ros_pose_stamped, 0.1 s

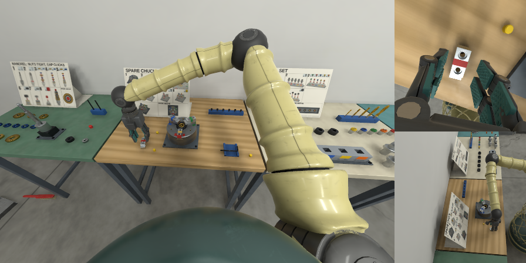R 657 140 921, 0 0 -100, -18 -98 1, 48. Base. Head -15 45. Camera 129 -21 1426, 68 -18 -71, -26 -97 0
pose: {position: {x: 0.6570, y: 0.1402, z: 0.9209}, orientation: {x: 0.996, y: -0.089, z: 0.000, w: 0.003}}
gripper: {position: 0.0481}
base: {forward: 0.0000, left: 0.0000, turn_left: 0.000}
head: {pan: -0.261, tilt: 0.785}

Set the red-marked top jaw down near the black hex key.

pose: {position: {x: 0.6565, y: 0.1410, z: 0.9193}, orientation: {x: 0.997, y: -0.082, z: 0.004, w: -0.002}}
base: {forward: 0.0001, left: 0.0000, turn_left: 0.000}
head: {pan: -0.259, tilt: 0.784}
